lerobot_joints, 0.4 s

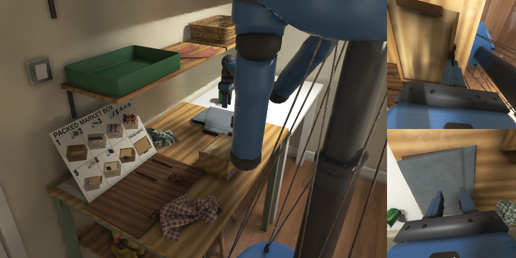R joints 7 24 83 0 -106 -26, 573 -276 156, 0 0 -100, -33 95 0, 40. L joints -52 -2 113 0 -112 154, 289 -48 136, 0 0 -100, -98 -21 0, 3. Torso joints 757. Base. Camera -367 870 815, 63 -61 -48, -69 -72 0
{"right_j1.pos": 7.1, "right_j2.pos": 23.9, "right_j3.pos": 82.6, "right_j4.pos": 0.2, "right_j5.pos": -106.4, "right_j6.pos": -26.1, "right_grip.pos": 43, "left_j1.pos": -51.7, "left_j2.pos": -1.5, "left_j3.pos": 113.0, "left_j4.pos": 0.1, "left_j5.pos": -111.5, "left_j6.pos": 154.0, "left_grip.pos": 3, "t1.pos": 756.6, "forward.pos": 0.0, "left.pos": 0.0, "turn_left.pos": 0.0}

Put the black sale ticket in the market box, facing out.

{"right_j1.pos": 7.1, "right_j2.pos": 23.9, "right_j3.pos": 82.6, "right_j4.pos": 0.2, "right_j5.pos": -106.4, "right_j6.pos": -26.1, "right_grip.pos": 43, "left_j1.pos": -51.7, "left_j2.pos": -2.1, "left_j3.pos": 111.4, "left_j4.pos": 0.1, "left_j5.pos": -109.3, "left_j6.pos": 154.0, "left_grip.pos": 0, "t1.pos": 756.6, "forward.pos": 0.0, "left.pos": 0.2, "turn_left.pos": 0.0}
